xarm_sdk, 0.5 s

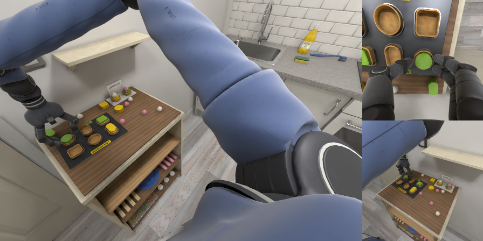R 761 82 57, 1 0 -100, -15 99 0, 49, tips 0 -35 177, 15 36 178, -15 37 178. Base. Camera 120 -55 563, 54 -45 -71, -64 -77 0
arm.set_servo_cartesian([760.5, 82.2, 57.1, -179.9, 0.7, -171.3])
arm.set_gripper_position(274)
arm.move_thumb(0.0, -35.3, 177.1)
arm.move_index(15.2, 36.0, 178.0)
arm.move_middle(-15.2, 36.7, 178.3)
base.move(0.0, 0.0, 0.0)

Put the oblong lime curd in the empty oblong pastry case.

arm.set_servo_cartesian([819.2, 118.1, 83.5, -179.4, 0.6, -165.6])
arm.set_gripper_position(304)
arm.move_thumb(0.0, -39.1, 177.0)
arm.move_index(15.2, 37.8, 178.0)
arm.move_middle(-15.2, 38.0, 178.3)
